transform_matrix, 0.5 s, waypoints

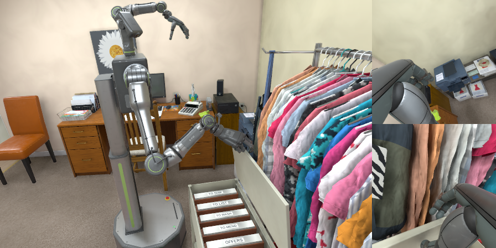R 564 -466 1053, 47 12 -88, 59 -78 21, 54, tips 18 20 148, 28 91 149, 7 91 149, -12 48 79, -26 46 71. L 442 406 1607, 0 0 -100, -100 0 0, 114, tips 18 13 147, 25 -124 148, 5 -124 149, -15 -125 145, -33 -123 122. Camera 71 -1351 1637, 19 90 -40, 97 -24 -6
right matrix: 0.655 0.594 0.467 0.564 0.621 -0.775 0.115 -0.466 0.431 0.215 -0.877 1.053; gripper: 0.054; thumb: 0.018 0.020 0.148; index: 0.028 0.091 0.149; middle: 0.007 0.091 0.149; ring: -0.012 0.048 0.079; little: -0.026 0.046 0.071
left matrix: 0.001 -1.000 -0.002 0.442 -1.000 -0.001 0.001 0.406 -0.001 0.002 -1.000 1.607; gripper: 0.114; thumb: 0.018 0.013 0.147; index: 0.025 -0.124 0.148; middle: 0.005 -0.124 0.149; ring: -0.015 -0.125 0.145; little: -0.033 -0.123 0.122

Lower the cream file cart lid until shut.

right matrix: 0.639 0.496 0.588 0.483 0.593 -0.805 0.034 -0.459 0.490 0.327 -0.808 1.027; thumb: 0.018 0.019 0.148; ring: -0.012 0.048 0.078; little: -0.025 0.046 0.071
left matrix: 0.000 -1.000 -0.001 0.442 -1.000 0.000 0.001 0.406 -0.001 0.001 -1.000 1.607
